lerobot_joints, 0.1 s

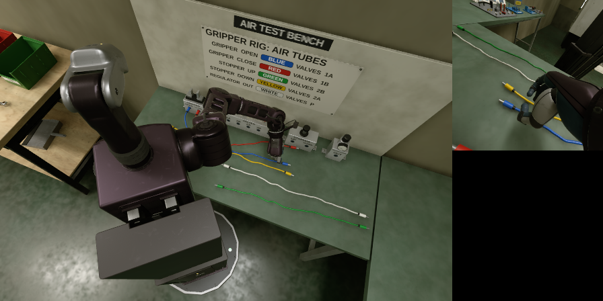R joints 58 13 121 80 -101 -64 132, 157 -496 65, -13 -33 -94, -82 57 -9, 8, tips 15 25 90, 15 55 91, 5 37 62, -8 34 55, -18 33 50. Torso joints 864. Base. Camera -220 -101 1046, 44 -16 -89, -33 -95 1
{"j1.pos": 58.5, "j2.pos": 13.0, "j3.pos": 120.8, "j4.pos": 80.3, "j5.pos": -101.4, "j6.pos": -64.3, "j7.pos": 132.1, "grip.pos": 10, "thumb_x.pos": 14.8, "thumb_y.pos": 24.9, "thumb_z.pos": 90.3, "index_x.pos": 15.0, "index_y.pos": 54.7, "index_z.pos": 91.4, "middle_x.pos": 4.9, "middle_y.pos": 36.7, "middle_z.pos": 62.2, "ring_x.pos": -8.3, "ring_y.pos": 33.7, "ring_z.pos": 55.4, "little_x.pos": -17.9, "little_y.pos": 33.1, "little_z.pos": 49.9, "t1.pos": 864.5, "forward.pos": 0.0, "left.pos": 0.0, "turn_left.pos": 0.0}

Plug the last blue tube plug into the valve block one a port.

{"j1.pos": 55.0, "j2.pos": 14.9, "j3.pos": 121.8, "j4.pos": 74.8, "j5.pos": -100.6, "j6.pos": -64.2, "j7.pos": 134.5, "grip.pos": 11, "thumb_x.pos": 14.8, "thumb_y.pos": 25.1, "thumb_z.pos": 90.4, "index_x.pos": 14.9, "index_y.pos": 54.5, "index_z.pos": 91.4, "middle_x.pos": 4.8, "middle_y.pos": 36.9, "middle_z.pos": 62.0, "ring_x.pos": -8.3, "ring_y.pos": 33.7, "ring_z.pos": 55.4, "little_x.pos": -17.2, "little_y.pos": 33.4, "little_z.pos": 49.1, "t1.pos": 864.4, "forward.pos": 0.0, "left.pos": 0.0, "turn_left.pos": 0.0}
